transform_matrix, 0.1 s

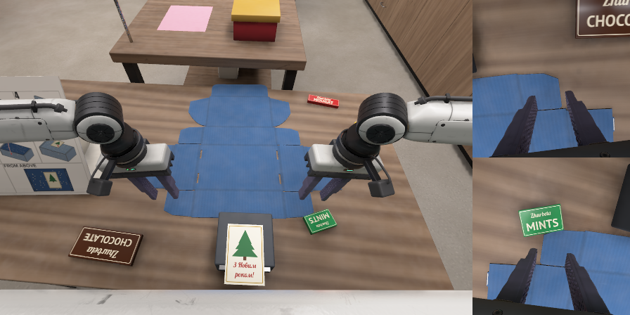R 382 -190 55, 0 11 -99, 0 99 11, 44. L 384 178 54, 0 -11 -99, 0 99 -11, 44. Base. Head 0 55. Camera 142 0 552, 57 0 -82, 0 -100 0
right matrix: -1.000 0.001 0.001 0.382 0.001 0.994 0.107 -0.190 -0.001 0.107 -0.994 0.055; gripper: 0.044
left matrix: -1.000 0.003 0.002 0.384 0.003 0.994 -0.107 0.178 -0.003 -0.107 -0.994 0.054; gripper: 0.044
base: 0.000 0.000 0.000
head: 0.001 0.959

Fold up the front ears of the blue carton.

right matrix: -1.000 0.005 0.001 0.382 0.005 0.994 0.106 -0.189 -0.001 0.106 -0.994 0.046
left matrix: -1.000 0.007 0.001 0.385 0.007 0.994 -0.107 0.178 -0.002 -0.107 -0.994 0.045
